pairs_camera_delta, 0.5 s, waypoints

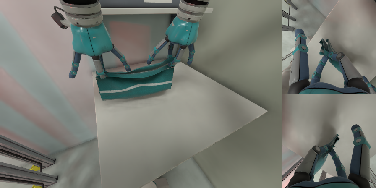R 103 -114 332, -9 57 82, 12 82 -56, 0, tips 0 -6 123, 75 0 122, 0 7 123, -75 0 121. L -113 -66 279, -10 56 82, -28 -81 52, 0, tips 0 3 123, 81 0 120, 0 -11 123, -75 0 122. Base. Head -6 42. Camera 298, 0 -74 -67

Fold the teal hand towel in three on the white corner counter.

R: position x=+0 y=+0 z=+0 thumb thumb_x=+0 thumb_y=+27 thumb_z=-22 index index_x=+1 index_y=+0 index_z=+0 middle middle_x=+0 middle_y=-35 middle_z=-32 ring ring_x=+0 ring_y=+0 ring_z=+0 | L: position x=+0 y=+0 z=+0 grip=-1 thumb thumb_x=+0 thumb_y=-26 thumb_z=-22 index index_x=+4 index_y=+0 index_z=-3 middle middle_x=+0 middle_y=+35 middle_z=-30 ring ring_x=+0 ring_y=+0 ring_z=+0 | base forward=+0 left=+0 turn_left=+0.0
